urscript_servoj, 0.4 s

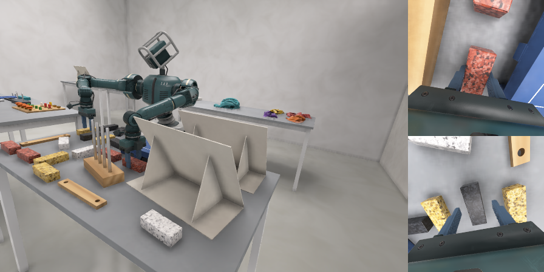R joints 98 69 -105 117 -91 81 67, 396 -302 73, 1 0 -100, -32 -95 -1, 70. L joints 91 14 -113 48 -74 74 -75, 615 158 20, 0 0 -100, -96 28 0, 45. Torso joints 334. Base. Camera 1346 663 432, -93 -23 -29, -27 96 8
servoj([1.7126, 1.1994, -1.8314, 2.0451, -1.5898, 1.4220, 1.1671]) # right
rq_move(93) # right
servoj([1.5854, 0.2529, -1.9712, 0.8307, -1.2898, 1.2913, -1.3152]) # left
rq_move(151) # left
set_torso([0.334])
set_base([0.000, 0.000, 0.0000])

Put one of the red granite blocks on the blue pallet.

servoj([1.5869, 0.2603, -1.9701, 0.8420, -1.2907, 1.2837, -1.3118]) # left
rq_move(174) # left
